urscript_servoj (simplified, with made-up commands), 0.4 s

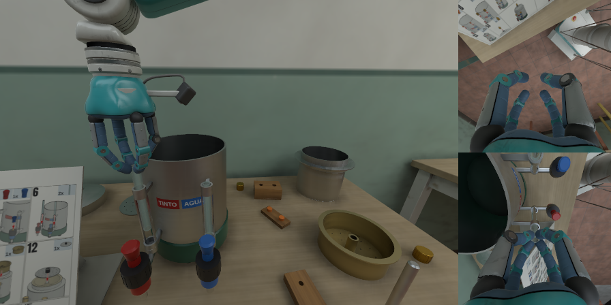R joints 104 32 -97 91 -72 69 144, 446 -45 283, 0 2 -100, -34 94 2, 7, tips 0 -10 123, 11 0 123, 0 11 123, -9 0 122. L joints 61 88 -49 125 -80 92 -42, 354 352 332, 0 -1 -100, -10 -100 1, 30, tips 0 22 123, 22 0 123, 0 -22 123, -22 0 123. Torso joints 503. Base. Camera 156 -47 396, 80 -48 -35, -51 -86 0
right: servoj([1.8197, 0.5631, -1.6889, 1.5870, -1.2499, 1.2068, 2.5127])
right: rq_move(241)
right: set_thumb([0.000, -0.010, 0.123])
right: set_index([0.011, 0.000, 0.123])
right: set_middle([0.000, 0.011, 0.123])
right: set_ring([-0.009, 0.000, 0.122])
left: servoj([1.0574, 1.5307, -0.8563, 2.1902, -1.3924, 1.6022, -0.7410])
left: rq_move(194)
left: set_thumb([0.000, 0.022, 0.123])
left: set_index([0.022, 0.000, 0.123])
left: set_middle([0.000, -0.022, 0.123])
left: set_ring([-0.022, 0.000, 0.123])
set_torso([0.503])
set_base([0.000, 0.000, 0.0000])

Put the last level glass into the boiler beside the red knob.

right: servoj([1.8179, 0.5652, -1.6840, 1.5799, -1.2407, 1.2117, 2.5030])
right: rq_move(255)
right: set_thumb([0.000, 0.012, 0.108])
right: set_index([-0.018, 0.000, 0.101])
right: set_middle([0.000, -0.019, 0.101])
right: set_ring([0.018, 0.000, 0.101])
set_base([0.000, 0.000, -0.0006])
